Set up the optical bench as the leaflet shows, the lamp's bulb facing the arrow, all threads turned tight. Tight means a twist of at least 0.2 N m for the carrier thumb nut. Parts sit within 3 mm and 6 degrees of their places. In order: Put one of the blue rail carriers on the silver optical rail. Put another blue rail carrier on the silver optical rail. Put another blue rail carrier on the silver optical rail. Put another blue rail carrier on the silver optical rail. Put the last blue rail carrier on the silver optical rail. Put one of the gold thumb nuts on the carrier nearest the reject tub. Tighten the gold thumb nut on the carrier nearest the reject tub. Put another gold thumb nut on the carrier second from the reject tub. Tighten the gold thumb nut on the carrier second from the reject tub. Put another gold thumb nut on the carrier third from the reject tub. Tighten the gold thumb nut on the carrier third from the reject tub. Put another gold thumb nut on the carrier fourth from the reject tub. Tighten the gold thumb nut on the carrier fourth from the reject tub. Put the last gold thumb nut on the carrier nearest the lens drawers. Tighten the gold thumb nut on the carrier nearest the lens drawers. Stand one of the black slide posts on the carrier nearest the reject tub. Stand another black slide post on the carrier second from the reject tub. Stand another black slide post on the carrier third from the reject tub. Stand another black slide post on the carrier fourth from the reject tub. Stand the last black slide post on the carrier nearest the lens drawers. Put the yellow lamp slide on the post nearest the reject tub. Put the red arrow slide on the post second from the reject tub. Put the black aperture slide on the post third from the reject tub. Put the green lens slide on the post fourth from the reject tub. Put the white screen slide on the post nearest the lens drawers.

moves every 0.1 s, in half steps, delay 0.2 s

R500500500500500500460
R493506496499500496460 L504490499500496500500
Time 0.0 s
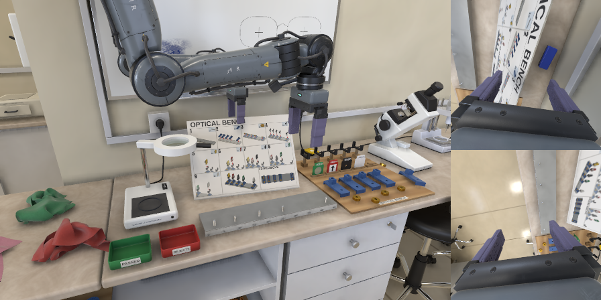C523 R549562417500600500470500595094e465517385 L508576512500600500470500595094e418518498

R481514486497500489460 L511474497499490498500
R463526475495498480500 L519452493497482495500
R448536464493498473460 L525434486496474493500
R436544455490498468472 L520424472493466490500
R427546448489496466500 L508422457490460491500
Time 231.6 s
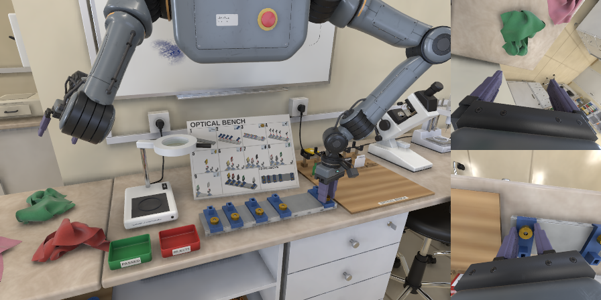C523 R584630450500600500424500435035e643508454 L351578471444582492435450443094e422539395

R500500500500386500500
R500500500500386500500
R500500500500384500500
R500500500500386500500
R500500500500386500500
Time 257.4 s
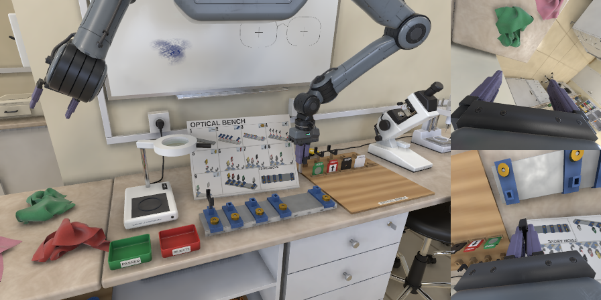C523 R561608475500600500405500470011e634501474 L351554471444582492435450443094e422515395

R391500436e432572489
R391500436
R391502436
R392504434
R391508436
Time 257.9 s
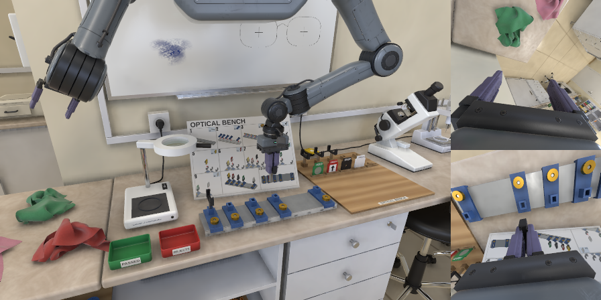C523 R530608457500600500404500471011e613521472 L351554471444582492435450443094e422515394

R393514437
R400518441
R424516454
R449512469
R477506485
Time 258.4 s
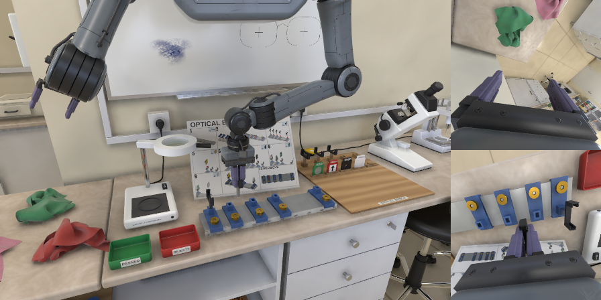C523 R503612441501600500404500471011e586533469 L351554471444582492435450443094e422515394

R493502496
hold
hold
R500508500
R502518501
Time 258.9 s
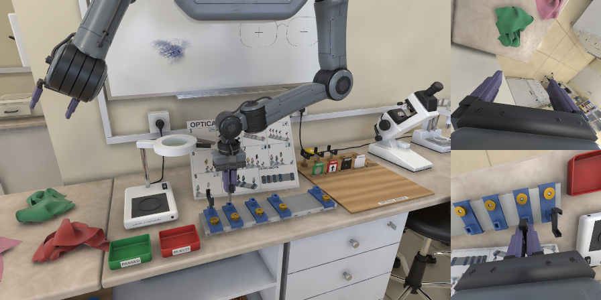C523 R500613439500600500404500471011e582534467 L351554471444582492435450443094e422515395

R500518500
R500514500
R500516500
R500518500
R502522501
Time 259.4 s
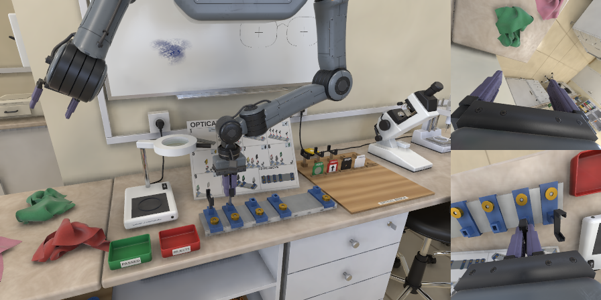C523 R500618439500600499404500471011e582534466 L351554471444582492435450443094e422515395

R502520501
R502512501
hold
hold
R502504501500500500517
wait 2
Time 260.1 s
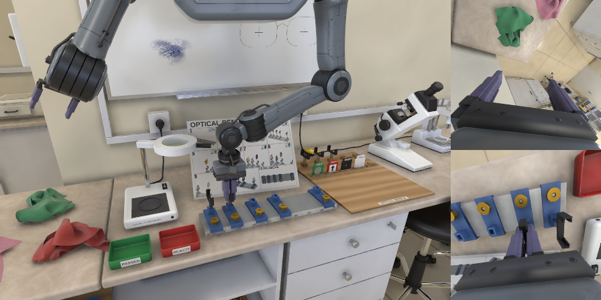C523 R500621439500600499404500471011e581535466 L351554471444582492435450443094e422515395

hold
hold
hold
R500488500
R500466500
R501446502
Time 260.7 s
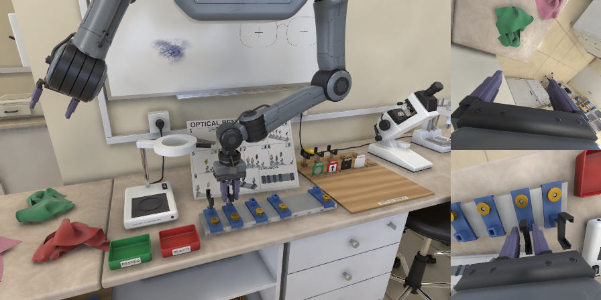C523 R500621439500600499404500471028e581535466 L351554471444582492435450443094e422515395

R503430503
R525432515
R559444540
R591464561 L502500501
R605486569
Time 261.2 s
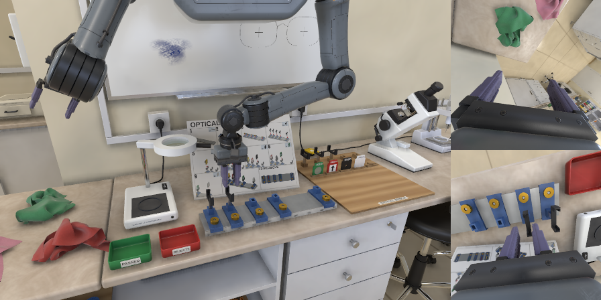C523 R504605442500600499404499471028e591532471 L351554471444582492435450443094e422515395

R609498570
R609500570e606436484
R609502572e595432471
R608502574e583430457
R607500570e569434463
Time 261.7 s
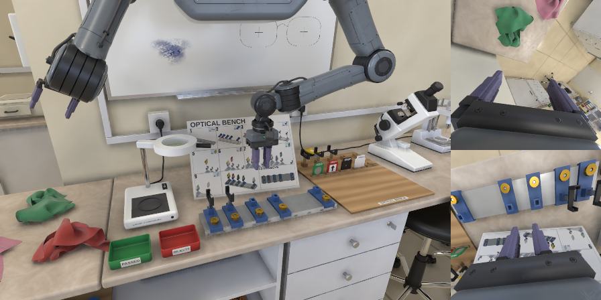C523 R533602460500600499404500471028e621516467 L351554471444582492435450443094e422515395

R606500574e557438489
R604500579
R602500581
R597502583500498500500
R593502589
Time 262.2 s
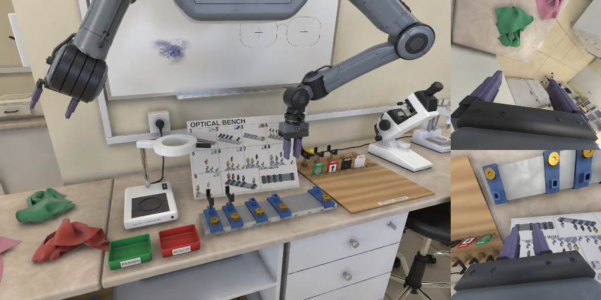C523 R563602480500600500404500471028e636498465 L351554471444582492435450443094e422515395

R588500593
R587500595
R585500597
R586500595
R586508595
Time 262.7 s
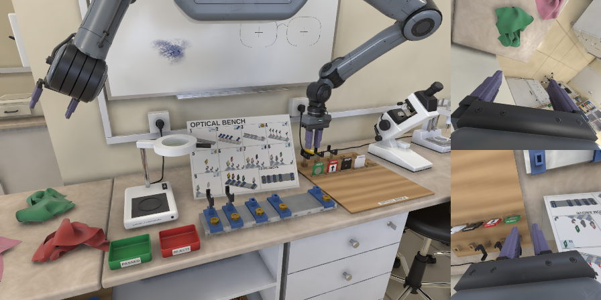C523 R588602505500600499405500470028e642487474 L351554471444582492435450443094e422515395

R586518593
R580530591501500498504
R576544586
R563546570
R545538548
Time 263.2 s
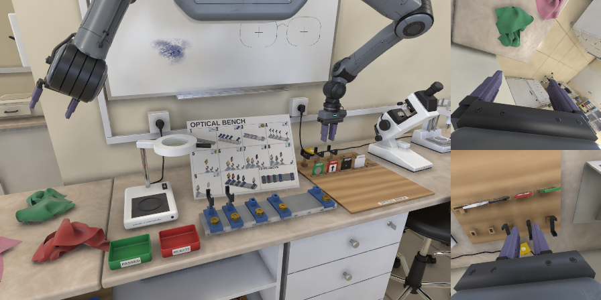C523 R612607531500600499405500470028e638492481 L351554471444582492435450443094e422515395

R525526528
R509512511
hold
hold
R500500500
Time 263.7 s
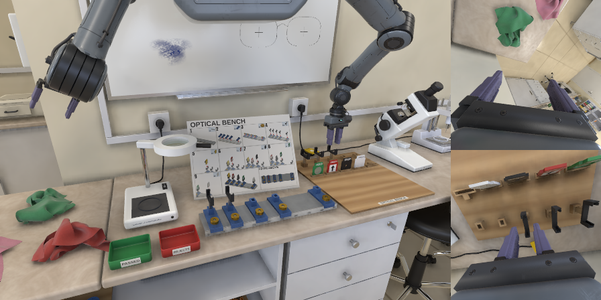C523 R621615540500600499405500470032e634497485 L351554471444582492435450443094e422515395

R500502500
R500516500
R500534500
R498544499
R500544500
R500536500
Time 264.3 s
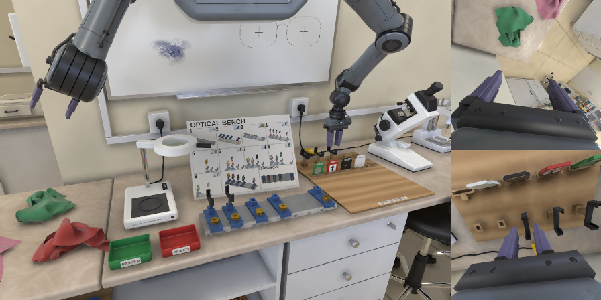C523 R621620540500600500405500470032e630501486 L351554471444582492435450443094e422515395

R499526502
R500514500
hold
hold
R502500501500500500468
